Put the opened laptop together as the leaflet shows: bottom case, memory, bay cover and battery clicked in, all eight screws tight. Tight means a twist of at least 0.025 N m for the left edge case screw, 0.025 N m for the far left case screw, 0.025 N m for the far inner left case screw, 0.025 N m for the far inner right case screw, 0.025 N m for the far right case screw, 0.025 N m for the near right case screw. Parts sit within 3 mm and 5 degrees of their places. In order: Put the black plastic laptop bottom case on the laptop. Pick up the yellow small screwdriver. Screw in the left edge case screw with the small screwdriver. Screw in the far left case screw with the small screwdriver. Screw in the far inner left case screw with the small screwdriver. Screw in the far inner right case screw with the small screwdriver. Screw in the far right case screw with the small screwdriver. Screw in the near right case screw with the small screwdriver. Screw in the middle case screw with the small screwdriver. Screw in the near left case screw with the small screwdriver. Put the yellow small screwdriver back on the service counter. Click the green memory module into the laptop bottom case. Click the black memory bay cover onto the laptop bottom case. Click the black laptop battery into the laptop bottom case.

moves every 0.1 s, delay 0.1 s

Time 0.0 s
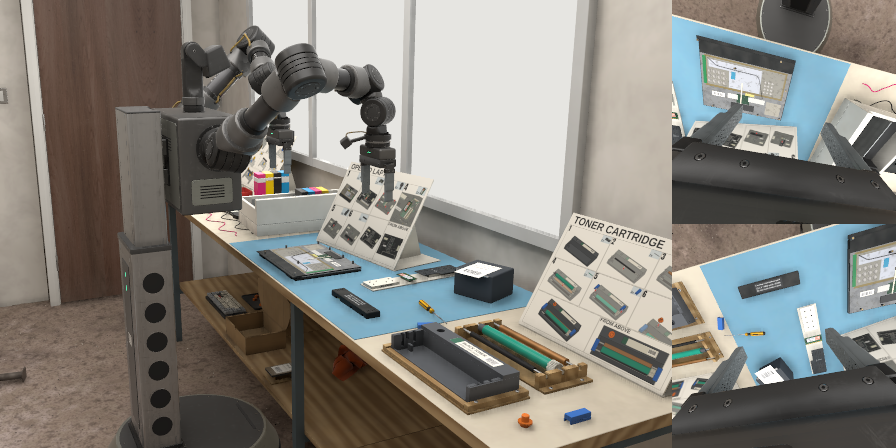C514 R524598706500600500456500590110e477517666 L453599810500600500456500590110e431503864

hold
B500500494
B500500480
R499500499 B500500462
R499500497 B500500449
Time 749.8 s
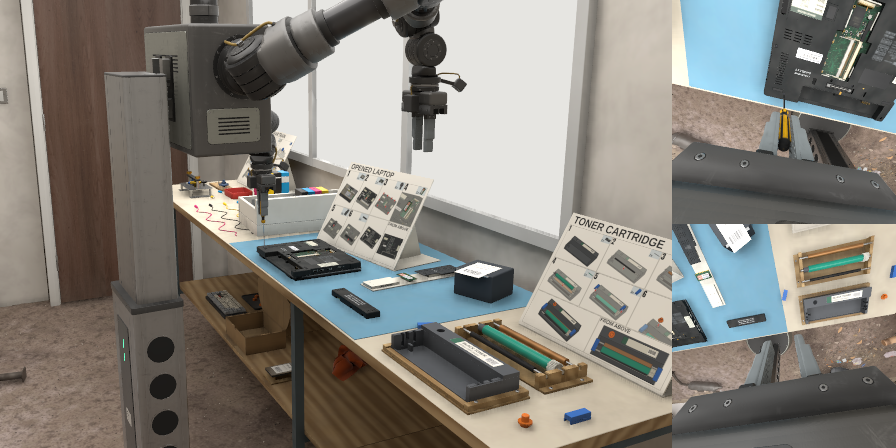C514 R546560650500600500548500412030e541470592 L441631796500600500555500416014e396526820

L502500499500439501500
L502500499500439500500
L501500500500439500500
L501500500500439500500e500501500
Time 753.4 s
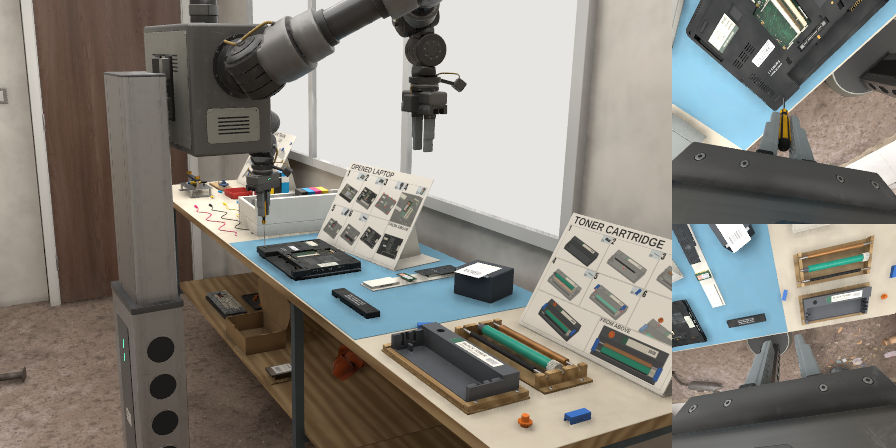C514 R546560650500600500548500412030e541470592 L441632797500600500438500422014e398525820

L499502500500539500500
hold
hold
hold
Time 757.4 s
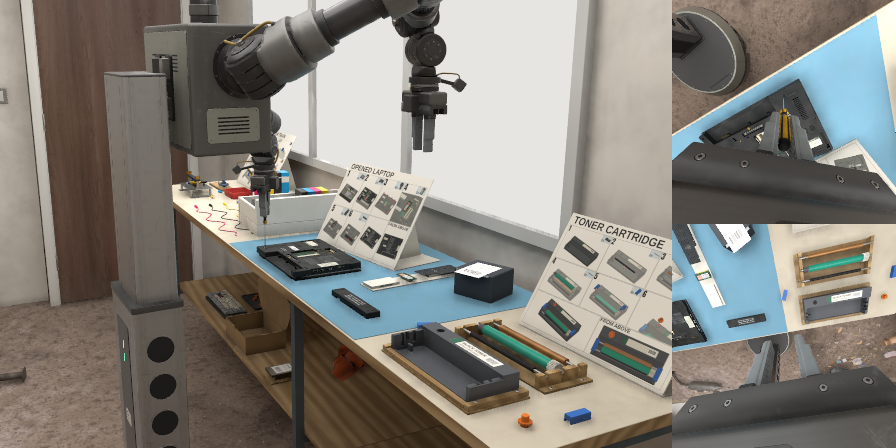C514 R546560650500600500548500412030e541470593 L442632797500600501538500593014e396529819

L499502499499563500500
L499502498500562500500e504497500
L499502498500562500500
L499502499499562501500
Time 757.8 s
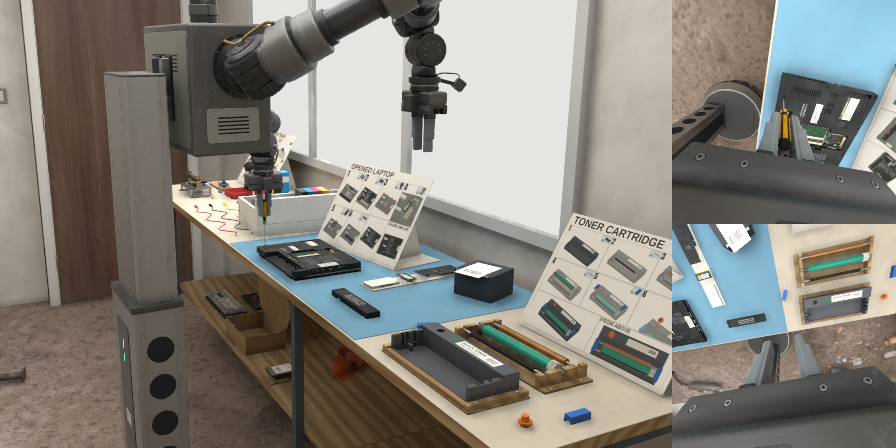C514 R546560650500600500548500412030e541470593 L442632796500600501595500532014e396528819

L499502500499562501500
L498502500499563500500e502497500
L498502500499562500500
L498502500499563500500
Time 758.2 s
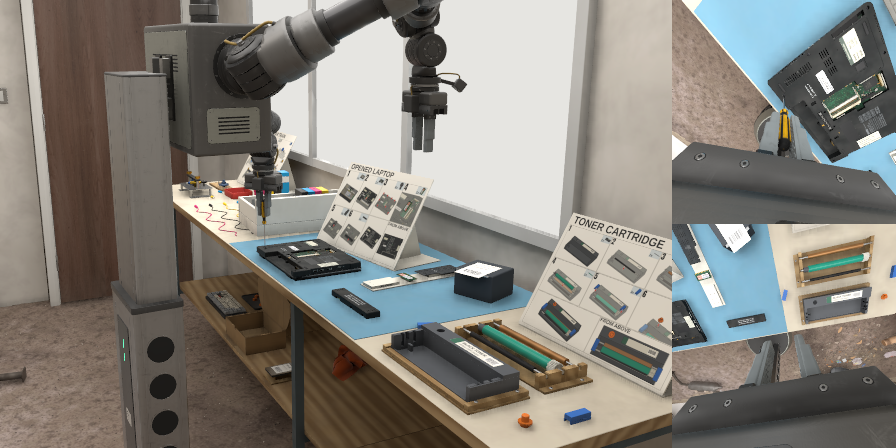C514 R546560650500600500548500412030e541470593 L441632796500600500586500450014e397527819

L498502500500563500500
L498502500500562500500e502497500
L499502501499562501500
L499502501499563501500
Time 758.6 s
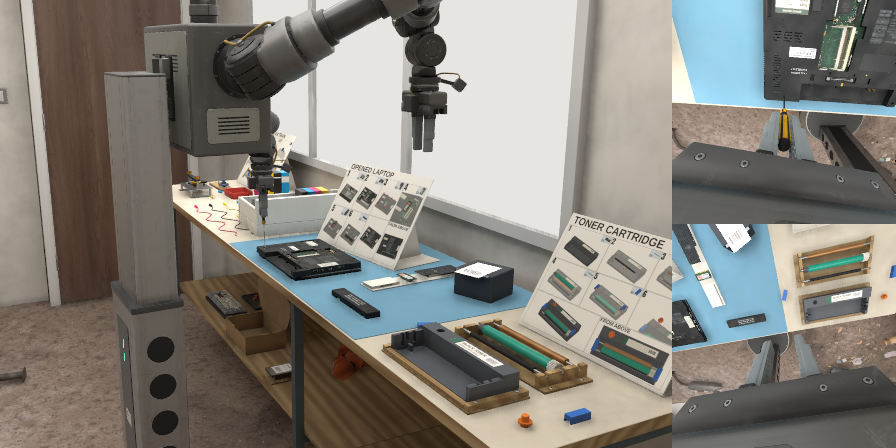C514 R546560650500600500548500412030e541470592 L441632797500600501518501402014e397526820

L500502501499562501500e503496501
L499502501500562500500
L499502501500562500500
L499502500500559500500
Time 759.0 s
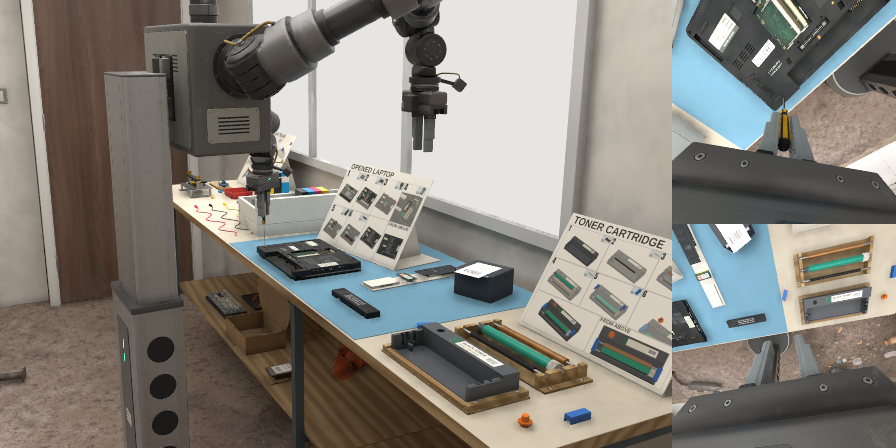C514 R546560650500600500548500412030e541470592 L441632797500600501438501422014e399524820

L500502501499538501500e506497500
L500502501499516501500
hold
hold
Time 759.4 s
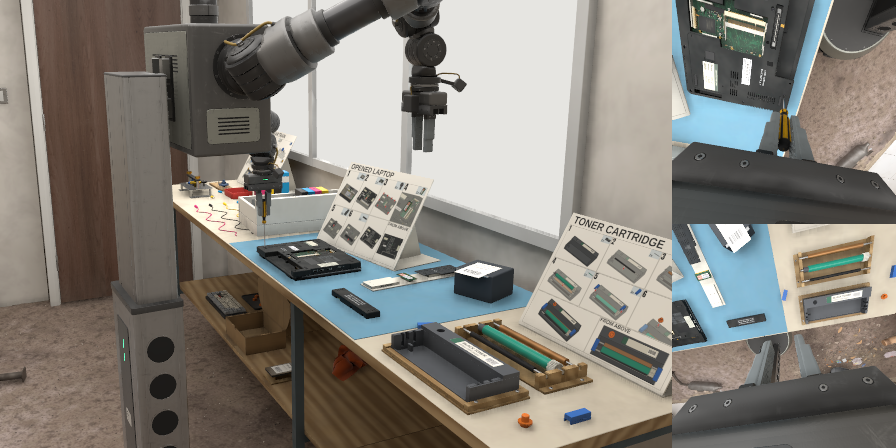C514 R546560650500600500548500412030e541470592 L441632797500600500410500456014e399523820

L499502500500501500500
hold
hold
L499500500
L500498500500497501500
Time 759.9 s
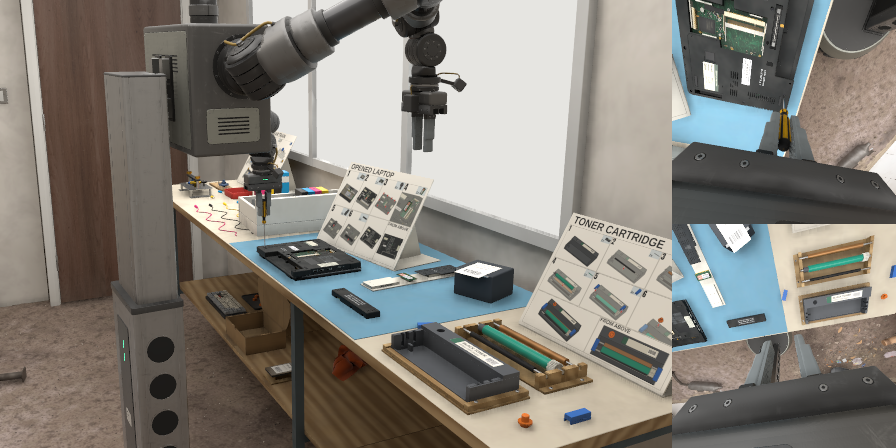C514 R546560650500600500548500412030e541470592 L441632797500600500410500456014e399523820

L500497499500477501500
L499498499500455500500
L499499499500442500500
L499500499500439500500e497502500
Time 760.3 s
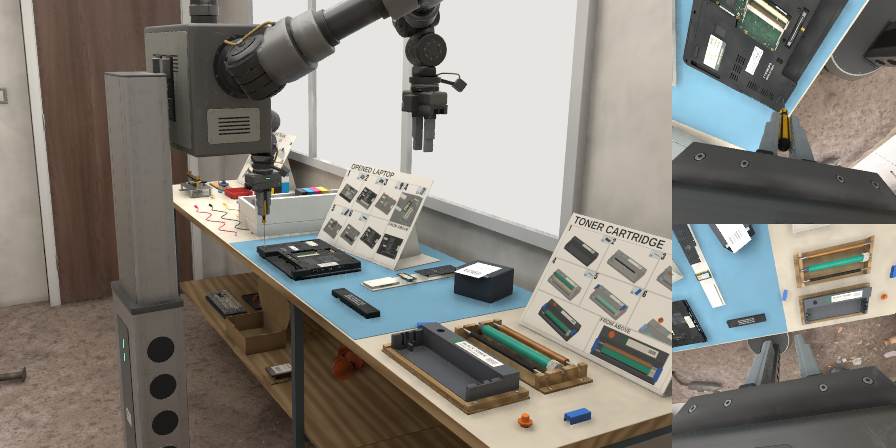C514 R546560650500600500548500412030e541470592 L441631797500600500435500424014e399524820

L500500499500439500500
L499500499500439500500
L499500498500439500500
L500500497501439500500e501502500
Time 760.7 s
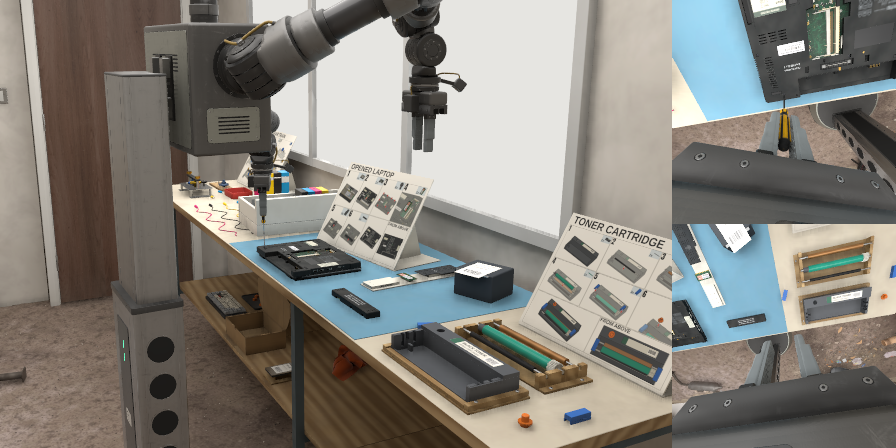C514 R546560650500600500548500412030e541469593 L441631797500600500515500401014e397525820

L501500498501439500500
L502500500500438500500
L502500499500439500500
L501500499500439500500e500501500
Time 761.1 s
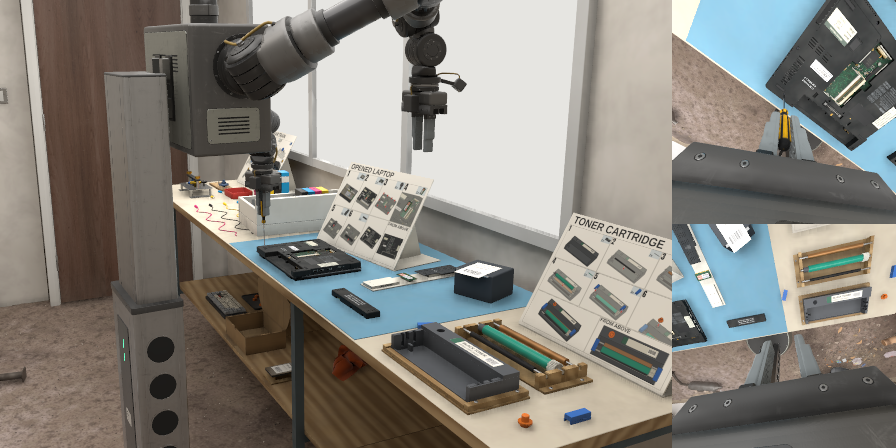C514 R546560650500600500548500412030e541470592 L441631796500600500585500447014e397526820

L501500499500440500500
L502499500500439500500
L501500500500439500500
L501500501500439500500e499502500
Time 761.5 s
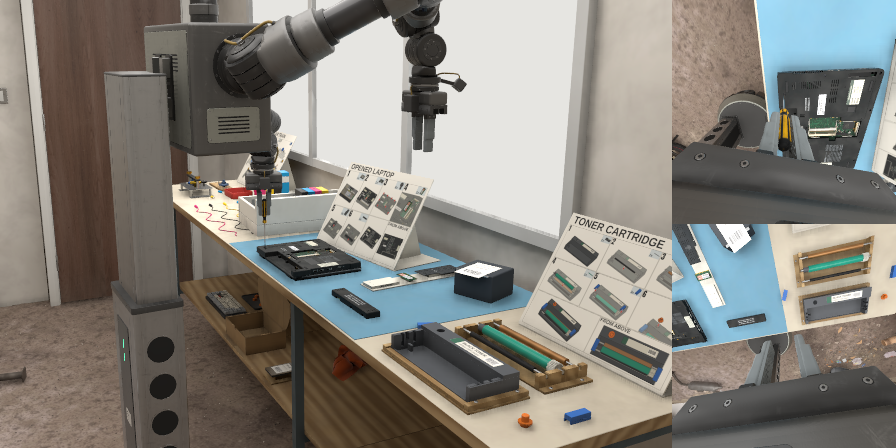C514 R546560650500600500548500412030e541469593 L442631796500600500596500529014e397527819

L500500501500439500500
L501500501500439500500
L500500501500438500500
L501500501500440500500e499501500
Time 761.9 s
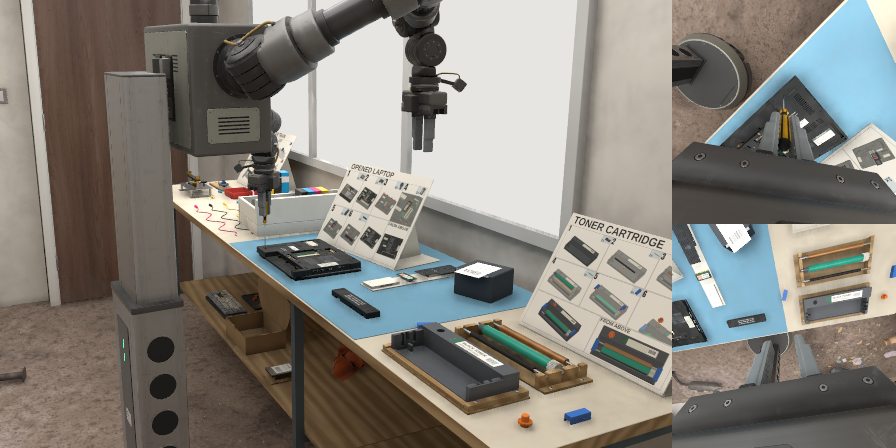C514 R546560650500600500548500412030e541470592 L442631797500600500540500591014e396529819

L500500501500440500500
L500501501500444500500
L499503501500462500500
L500503500500488500500
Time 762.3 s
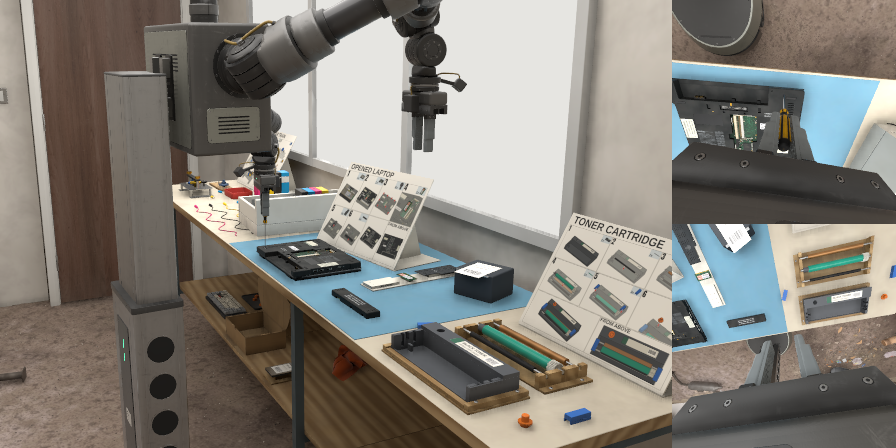C514 R546560650500600500548500412030e541469593 L442632797500600500463500593014e395530819

L500502499500521500500e502498501
L500503499500546500500
L500502499499559500500
L500502499499562500500e502498500
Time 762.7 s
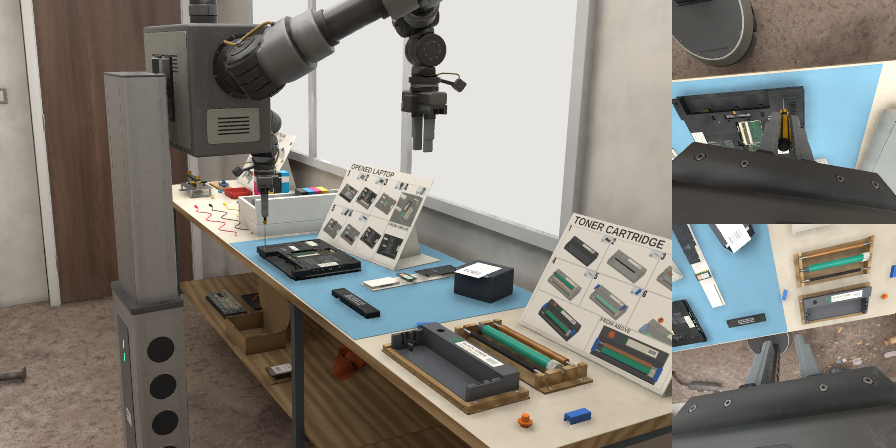C514 R546560650500600500548500412030e541470592 L442632797500600501496499600014e396530819

L500502499499563500500
L499502498500562500500
L499502498500562500500e502497501
L499502499499562500500
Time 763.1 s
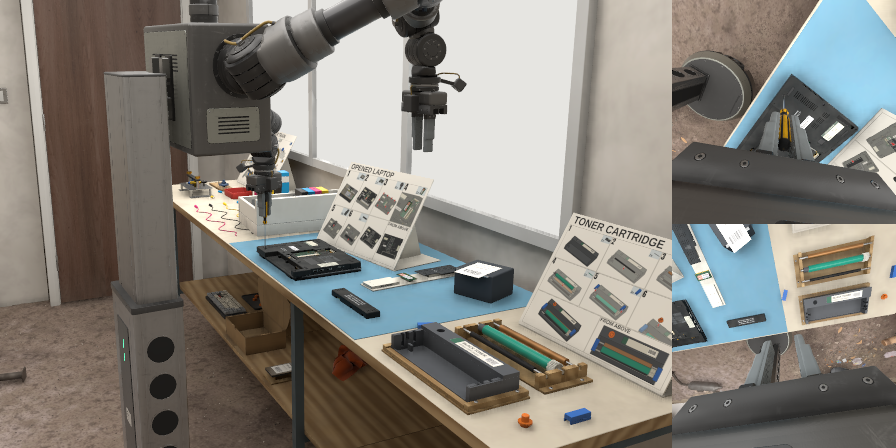C514 R546560650500600500548500412030e541470593 L442632796500600501573500568014e397529819

L498502499499562500500
L498502499499563500500e502497500
L498502500499562500500
L498502500499562500500
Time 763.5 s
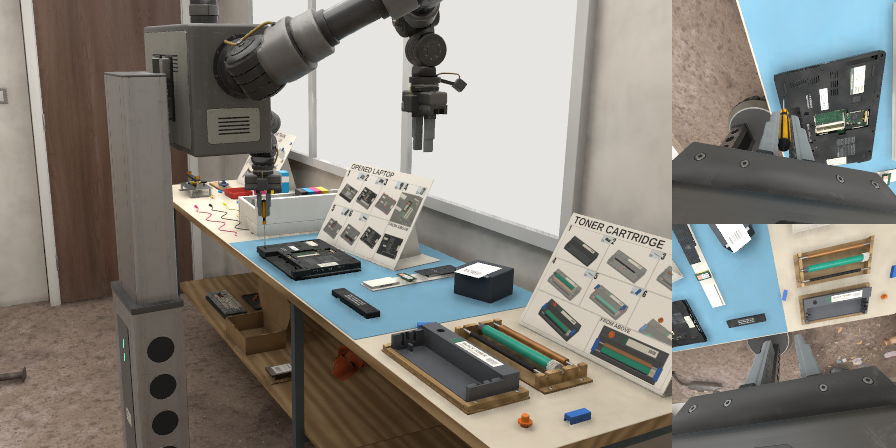C514 R546560650500600500548500412030e541470592 L441632796500600501599500490014e397527819

L498503499500563500500
L498503499500563500500e503495501
L499502501499562501500
L499502501499561501500
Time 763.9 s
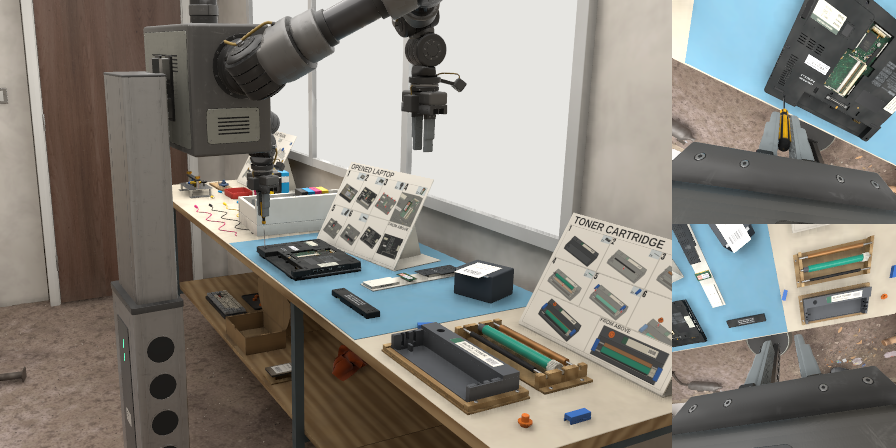C514 R546560650500600500548500412030e541470592 L441632796500600501557501418014e398526820

L500502501499562501500
L499502500500563500500
L499503500500562500500e503498500
L499503502499563500500
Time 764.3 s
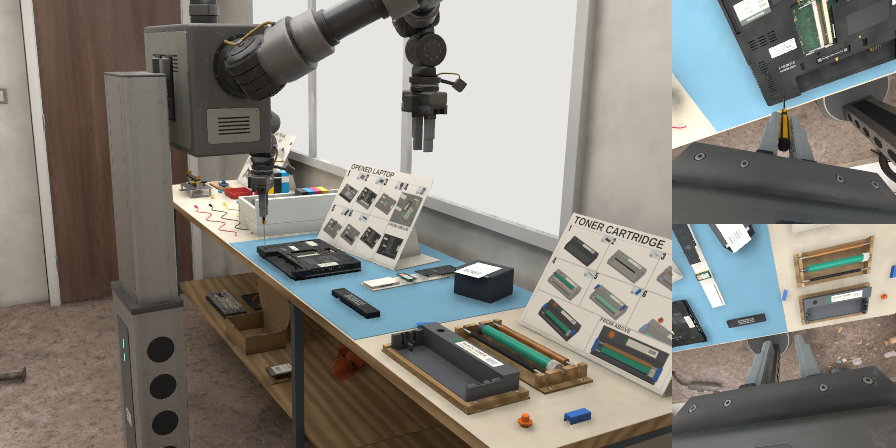C514 R546560650500600500548500412030e541470592 L441632797500600501476501403014e399525820

L500503501499562501500
L501503501499558501500e500503500
L499502500500538500500
L499502501499517500500
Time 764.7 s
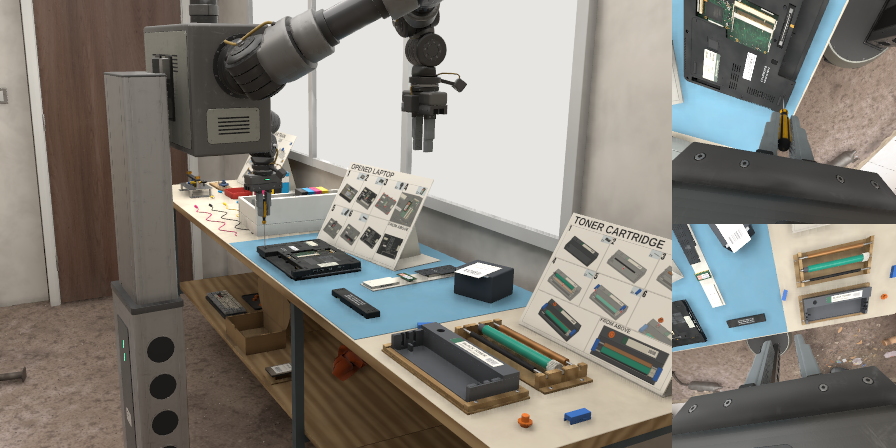C514 R546560650500600500548500412030e541470592 L441632797500600500413500450014e399524820

hold
hold
hold
L500500500
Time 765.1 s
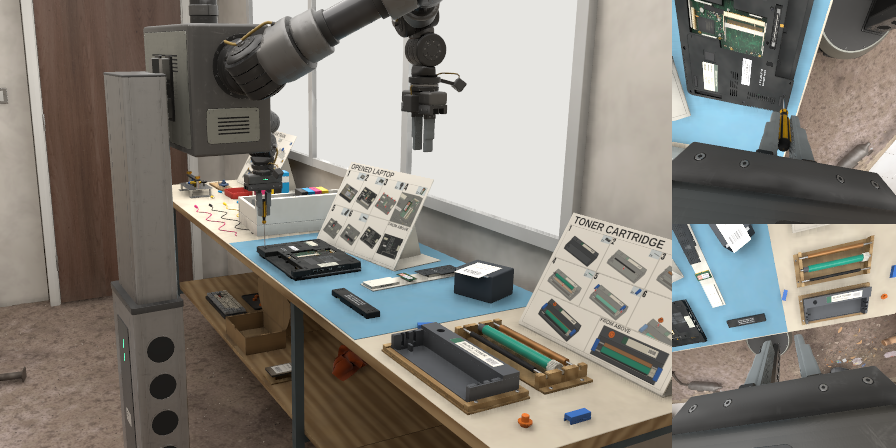C514 R546560650500600500548500412030e541470592 L441632798500600500410500457014e398524820

L499498500500496500500
L499497499500477500500
L498498499500455500500
L498499498500442500500
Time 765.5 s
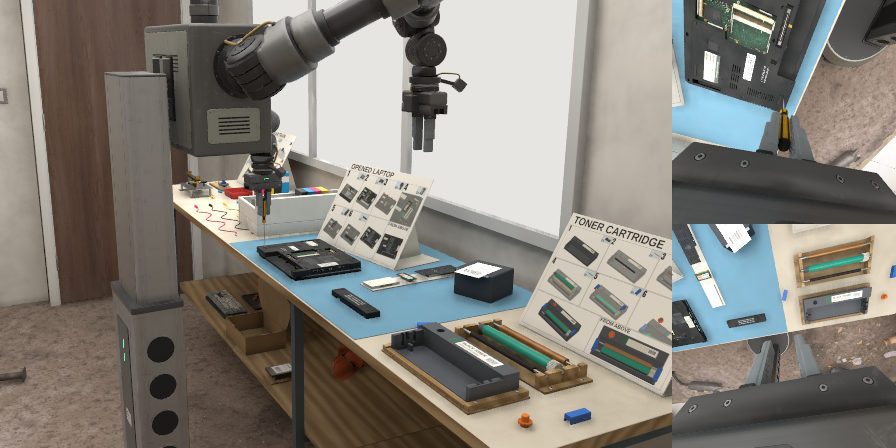C514 R546560650500600500548500412030e541470592 L441631797500600500421500439014e398524820

L499500499500439500500e500502499
L500500499500439500500
L501500499500439500500
L500500498500440500500
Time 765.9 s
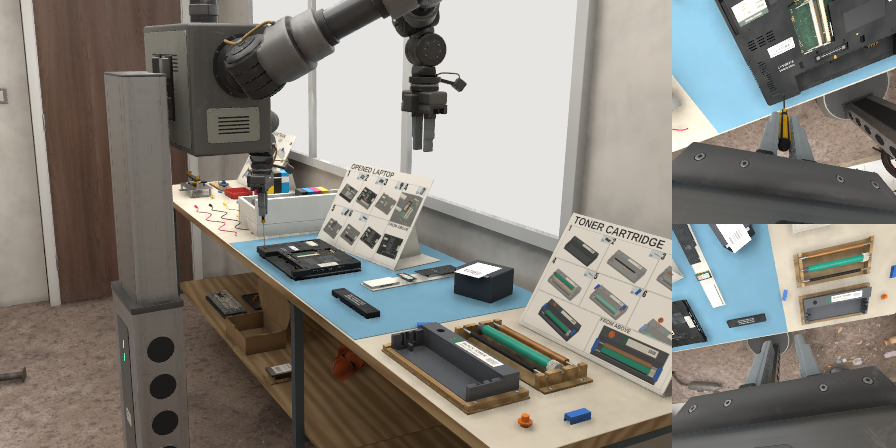C514 R546560650500600500548500412030e541469592 L441631797500600500494500400014e396525820

L500500498500440500500
L500500498500440500500e501501500
L501499499500439500500
L503500500500439501500
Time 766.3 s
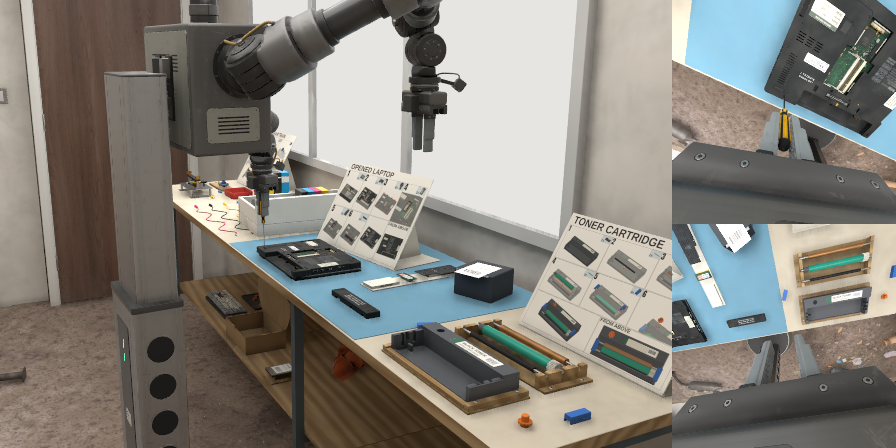C514 R546560650500600500548500412030e541470593 L441631796500600500571500430014e396527819

L502500500500440501500
L501500499500439500500
L501500500500439500500e500501500
L501500500500439500500
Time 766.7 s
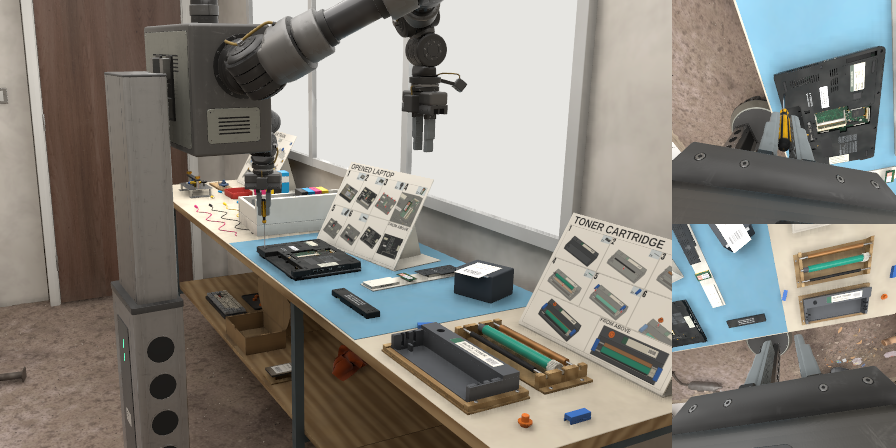C514 R546560650500600500548500412030e541470592 L441631796500600500600500508014e396529819

L501500500500439500500
L501500501500438500500
L501500501500440500500
L500500501500439500500e500500500
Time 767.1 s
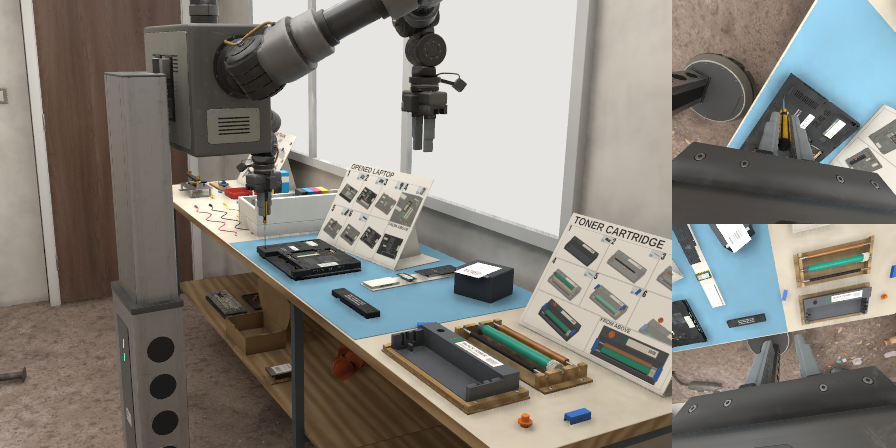C514 R546560650500600500548500412030e541470592 L442632797500600500560500580014e395530819

L500500501500439500500
L500500501500438500500
L499501500500443500500
L500502501500462500500
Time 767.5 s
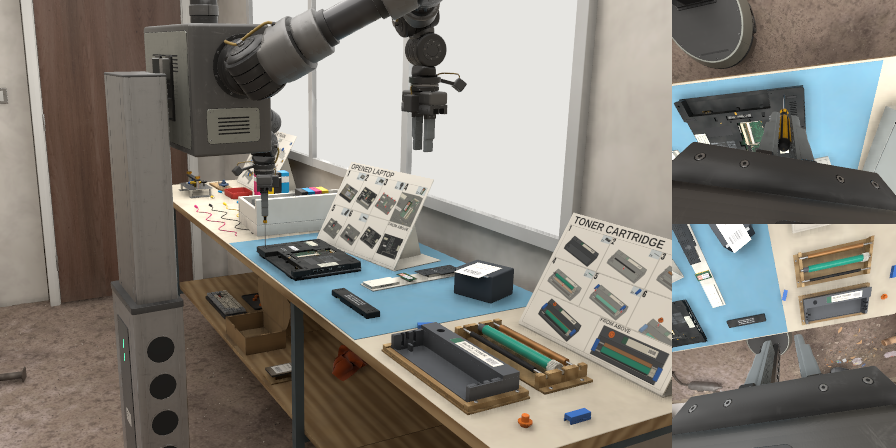C514 R546560650500600500548500412030e541470592 L442632797500600500479500598014e395530819

L500503500500489500500
L501503499500521500500
L500502499500546500500e503496501
L500502499499559500500
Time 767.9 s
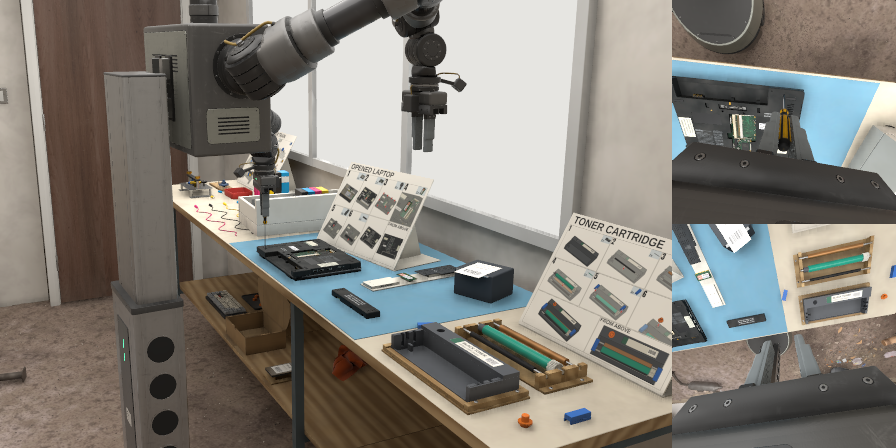C514 R546560650500600500548500412030e541470592 L442632797500600501476499597014e395531819

L500502499499561500500
L499502498500562500500
L499502498500562500500
L499502498500563500500e502496501
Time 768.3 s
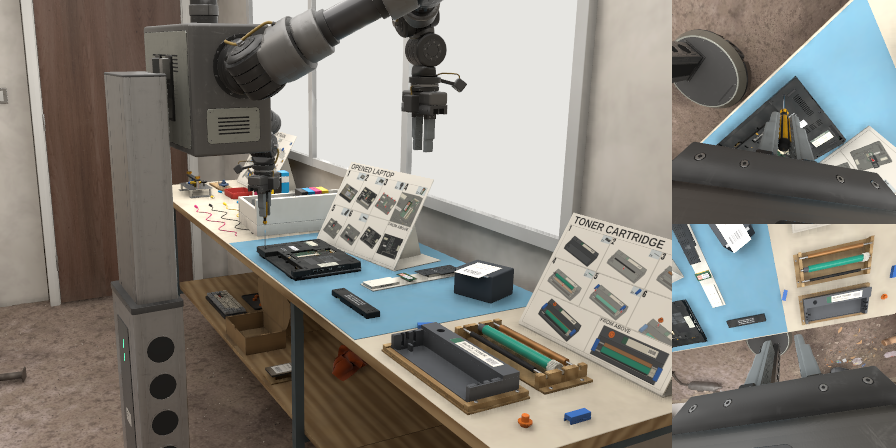C514 R546560650500600500548500412030e541470592 L442632797500600501556499583014e396530819

L499502499499563500500
L500502499499562501500
L499502499499562501500
L498502499500562500500
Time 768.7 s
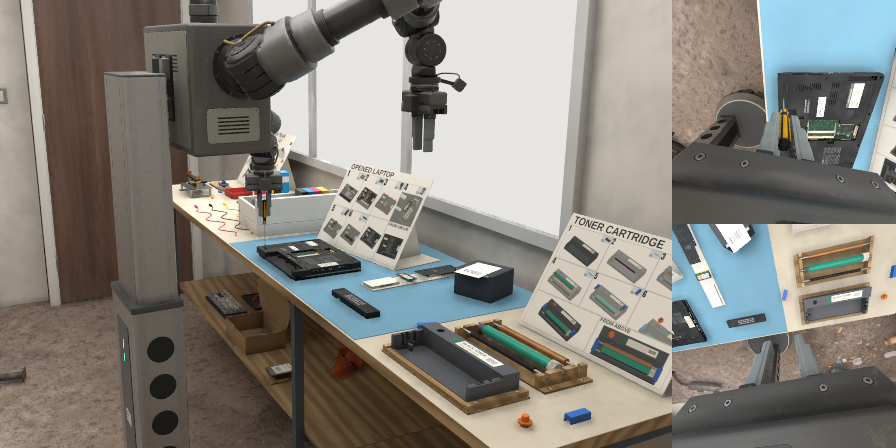C514 R546560650500600500548500412030e541470593 L442632796499600501599501511014e396529819

L497502500499563499500e499496500
L498502500499562500500
L499502500499562501500
L499502500500563501500
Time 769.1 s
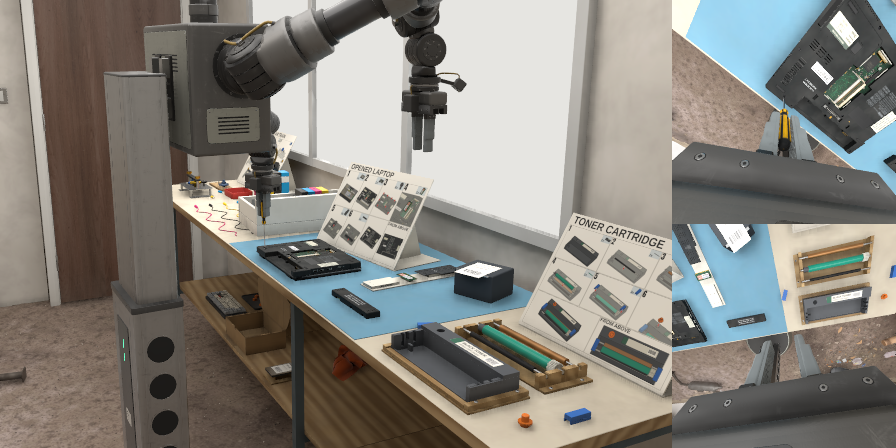C514 R546560650500600500548500412030e541470593 L441632796500600501574500432014e396527819

L498502501499562500500e501497500
L498502501499562500500
L499502501499562500500
L500502500500563501500
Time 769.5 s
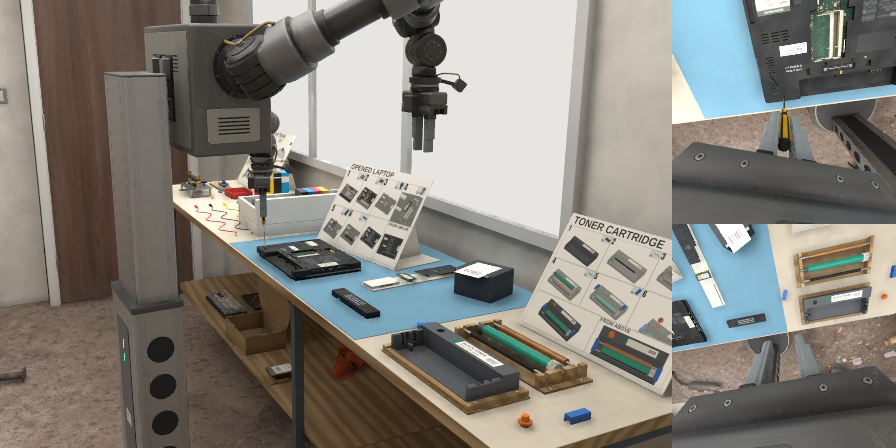C514 R546560650500600500548500412030e541470592 L441632797500600501497501400014e397526820

L500502501500563501500e505495501
L500503502499563501500
L499503502499559500500
L499502500500539500500
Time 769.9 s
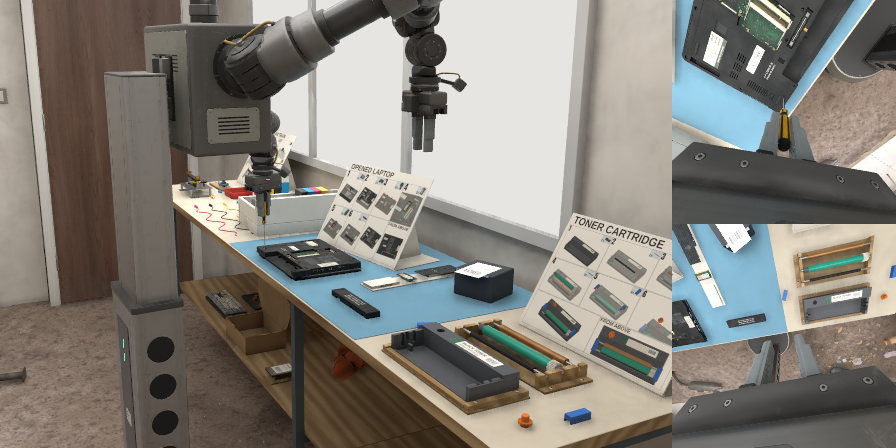C514 R546560650500600500548500412030e541470592 L441632797500600500423500437014e398525820

hold
hold
hold
hold
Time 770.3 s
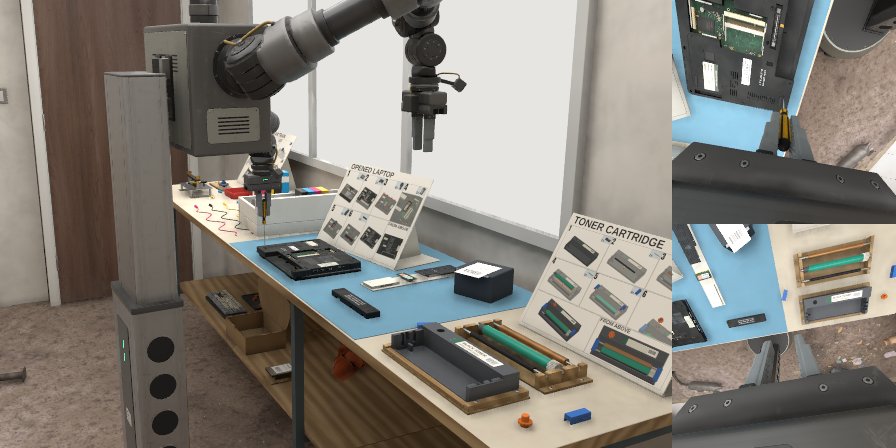C514 R546560650500600500548500412030e541470592 L441632797500600500410501456014e398524820

hold
L499500500
L499498501499497500500
L499497499500477500500
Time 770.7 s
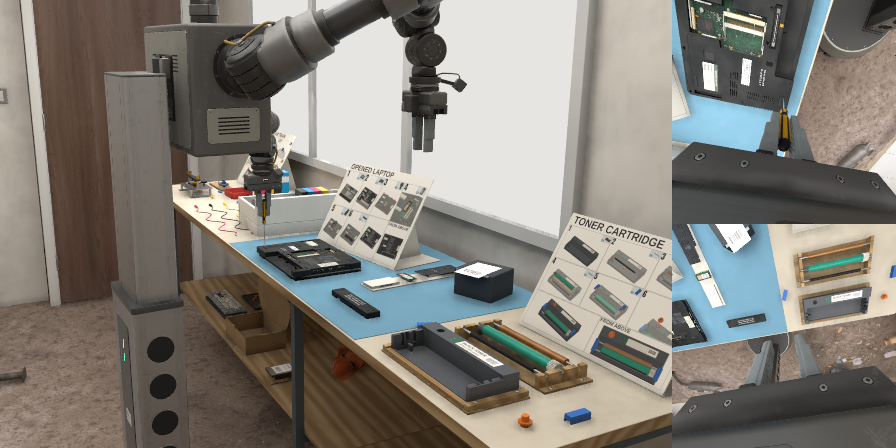C514 R546560650500600500548500412030e541470592 L441632797500600500410500456014e398524820

L499498499500455500500
L500499499500442501500e500502500
L500500499500440500500
L500500499500438500500e499501500
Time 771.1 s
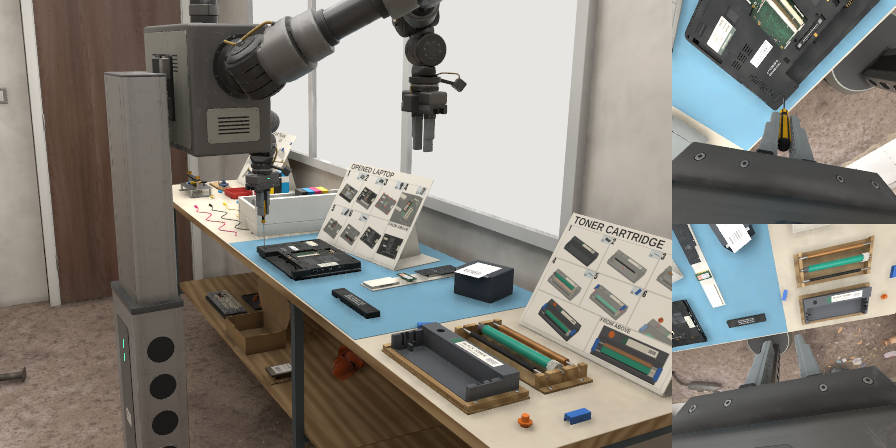C514 R546560650500600500548500412030e541470592 L441631797500600500452500412014e397525820

L499500499500438500500
L500500499500439500500
L500500498500439500500
L501500499500439500500e500501500
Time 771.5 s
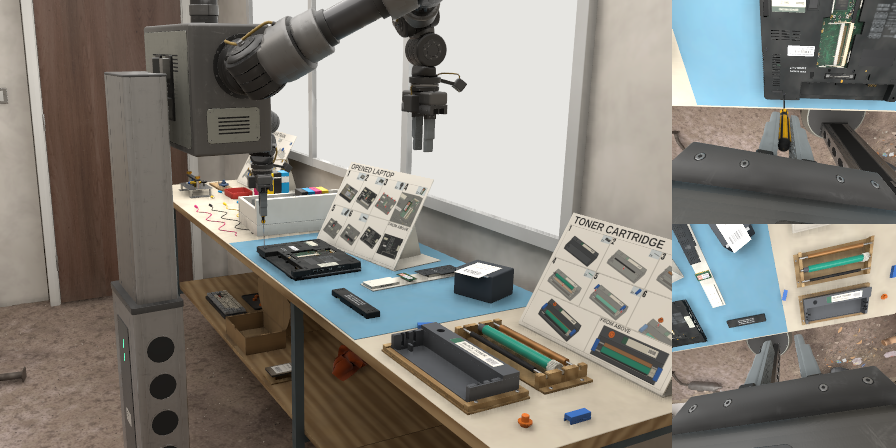C514 R546560650500600500548500412030e541470592 L441632797500600500535500406014e396526820

L501500499500439500500
L502499499500438500500
L501500499500439500500
L501500500500439500500
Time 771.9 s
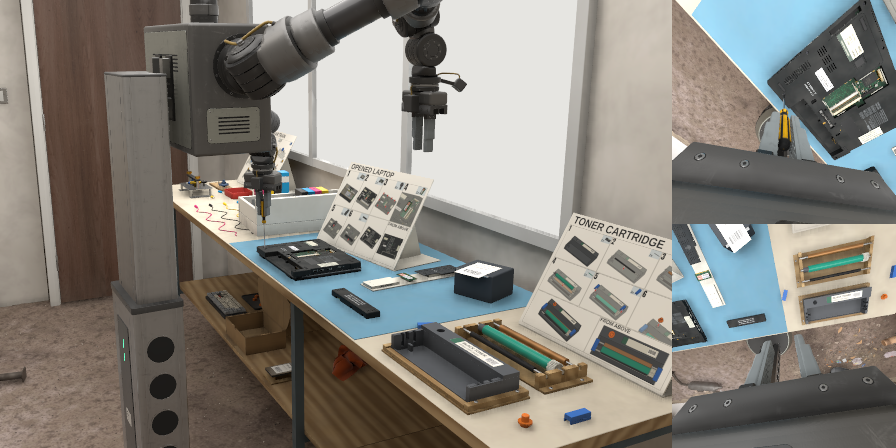C514 R546560650500600500548500412030e541470593 L441631796500600500594500466014e396527819

L501500500500440500500e501501500
L501500500500439500500
L501500500500438500500
L501500500500438500500
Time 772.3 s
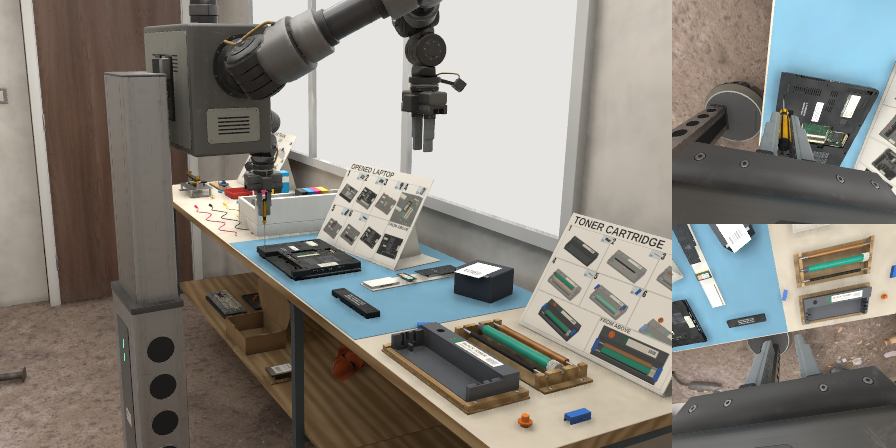C514 R546560650500600500548500412030e541470592 L442632796500600500588500548014e396528819

L500500500500439500500e501500500
L501500501500440500500
L501500502499440500500
L500500502499439500500
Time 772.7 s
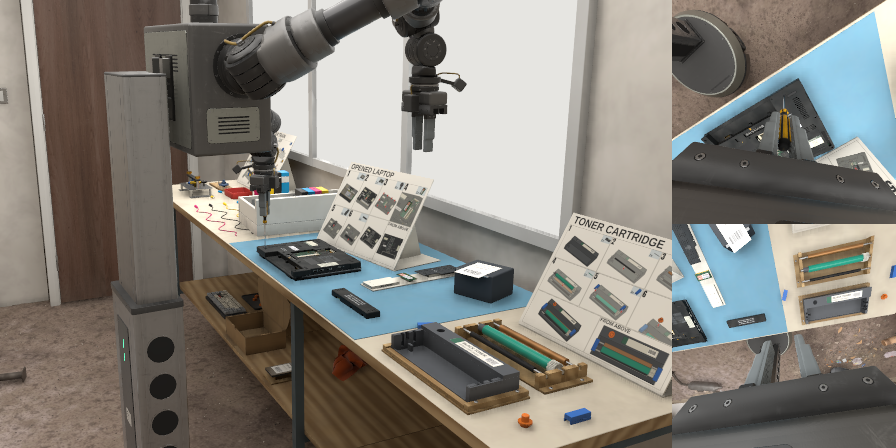C514 R546560650500600500548500412030e541469593 L442632797500600500521500598014e396529819

L499501501500443500500
L499502501500463500500
L500503500500488500500
L500503499500521500500
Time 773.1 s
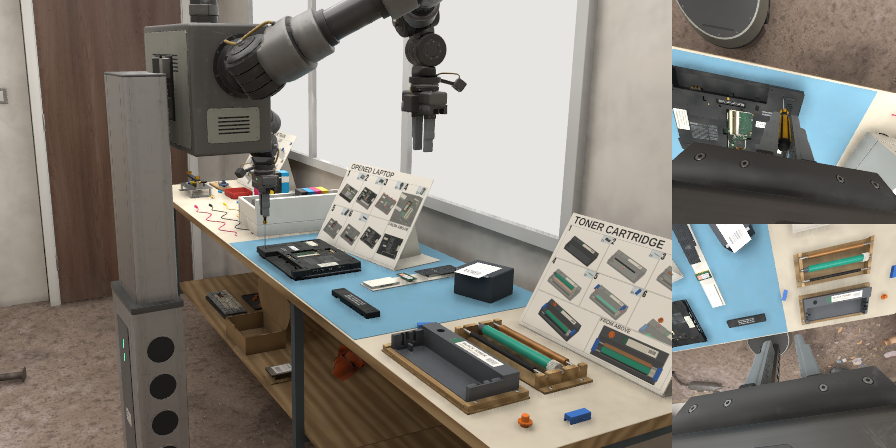C514 R546560650500600500548500412030e541470593 L442632797500600500458500591014e395531819

L500502499500546500500e505498500
L500502498500558500500
L500502498500561500500
L499502498500563500500
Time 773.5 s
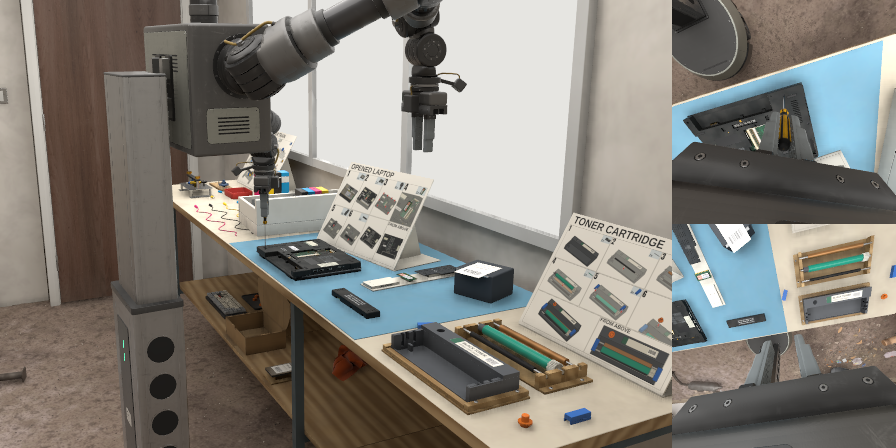C514 R546560650500600500548500412030e541470593 L442632797500600501517499599014e395530819

L499502499499563500500e503497500
L500502499499562501500
L499502498500561501500
L498502498500563500500
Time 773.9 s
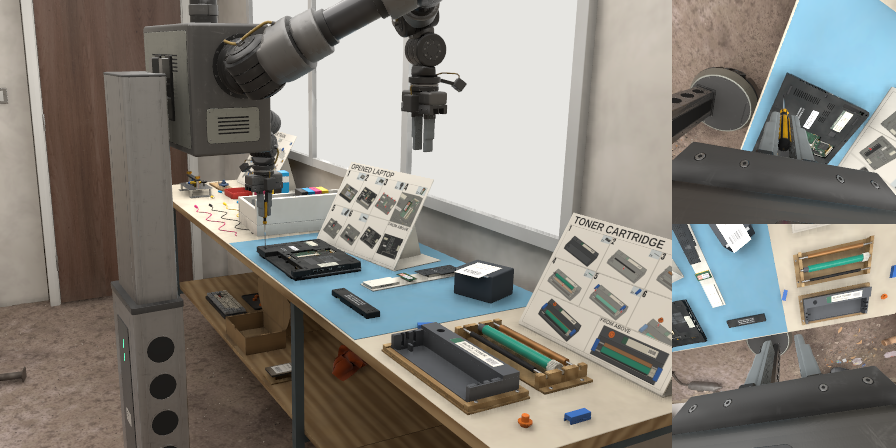C514 R546560650500600500548500412030e541470593 L442632796500600500586500552014e396529819

L498502499499563500500e500496501
L497502500499562500500
L499502500499562501500
L499502500499562501500
